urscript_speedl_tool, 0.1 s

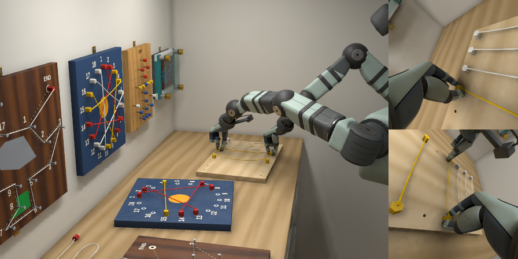R 292 628 1895, 0 100 1, -66 -1 75, 4, tips 12 26 105, 13 49 107, 5 37 62, -8 34 56. L 97 627 1957, 0 100 1, 65 0 -76, 3, tips 13 -28 106, 13 -50 107, 5 -36 62, -8 -34 56. Base. Camera 1482, 0 27 96, 100 1 0

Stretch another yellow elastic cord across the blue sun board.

speedl(in_tool([-0.004, -0.001, 0.004, 0.00, 0.00, 0.00]), a=5) # right
rq_move(255) # right
set_thumb([0.000, 0.055, -0.016]) # right
set_index([0.007, -0.053, -0.018]) # right
set_middle([0.000, 0.000, -0.016]) # right
set_ring([0.000, 0.000, -0.016]) # right
speedl(in_tool([0.000, 0.000, 0.000, 0.00, 0.00, 0.00]), a=5) # left
rq_move(255) # left
set_thumb([0.005, -0.060, -0.019]) # left
set_index([0.011, 0.056, -0.022]) # left
set_middle([0.000, 0.000, -0.021]) # left
set_ring([0.000, 0.000, -0.016]) # left
set_base([0.000, 0.000, 0.00])
